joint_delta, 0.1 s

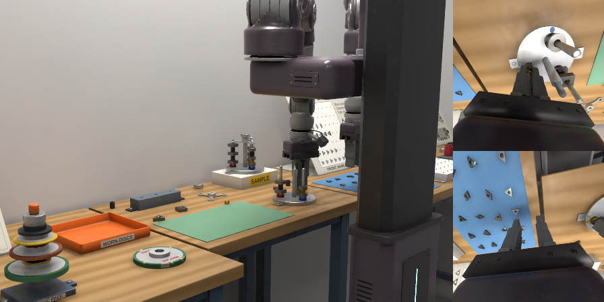R joints 50 39 59 96 0 -14 -50, 203 -361 90, 0 0 -100, 0 100 0, 32. L joints -61 74 18 73 0 15 41, 264 -177 49, 0 0 -100, 34 94 0, 12. Torso joints 947. Base. Camera -811 1201 446, 70 -70 -17, -71 -71 0

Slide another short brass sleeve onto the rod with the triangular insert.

L500501499499500503500511 B500500500
